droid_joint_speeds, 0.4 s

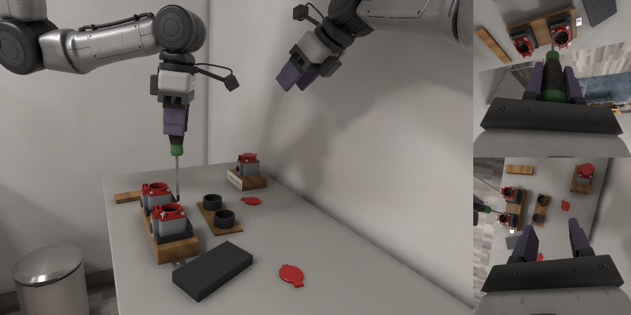R joints -19 37 -16 132 50 -62 -34, 294 -176 346, 29 60 -74, 91 -42 0, 50. L joints 10 20 -82 120 14 -105 15, 140 19 254, -2 7 -100, -94 -34 0, 29. Torso joints 692. Base. Camera -353 -271 372, 91 30 -30, 33 -94 4

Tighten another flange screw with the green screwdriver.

[0.00, 0.00, 0.00, 0.00, 0.00, 0.00, 0.00, 0.47, -0.62, -0.15, 0.70, 0.02, -0.34, -0.01, 1.52, 1.00, -0.001, 0.000, 0.000, 0.000]
